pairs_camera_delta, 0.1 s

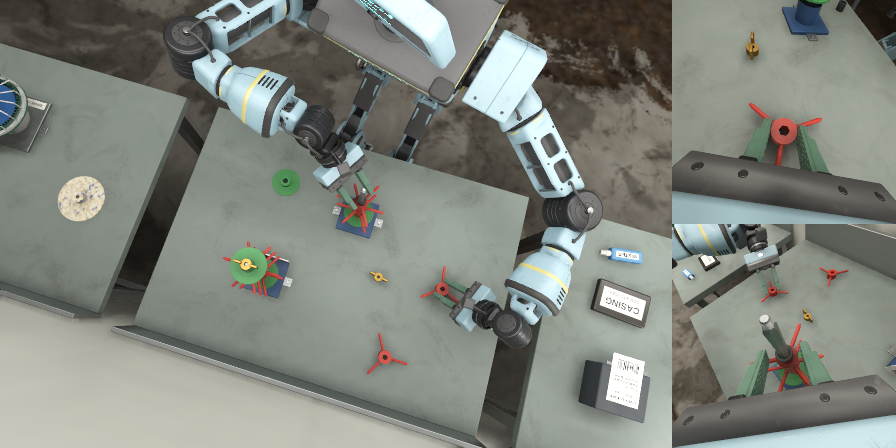R 57 -64 1002, 49 65 58, -73 67 -14, 44. L 285 174 1121, -54 -31 78, 65 -74 16, 35. Camera 1960, 0 -20 -98

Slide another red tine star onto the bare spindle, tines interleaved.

R: position x=-13 y=-15 z=-13 rotation rx=+0.7 ry=-0.7 rz=+0.2 | L: position x=-13 y=-7 z=-29 rotation rx=-0.1 ry=+0.1 rz=+0.8 grip=-35
